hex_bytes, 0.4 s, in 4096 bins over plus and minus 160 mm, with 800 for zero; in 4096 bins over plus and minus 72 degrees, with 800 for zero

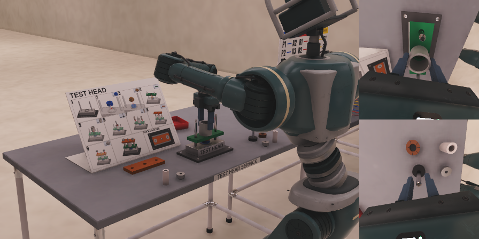R 316 564 1725, 0 100 0, 67 -1 -74, 28. L 103 513 1583, 0 100 0, 55 0 -84, 49. Base. Camera 628, 0 30 95, 100 0 0

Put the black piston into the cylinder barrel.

7FC80580180B80A7FFFFC800800800800800800689800800800
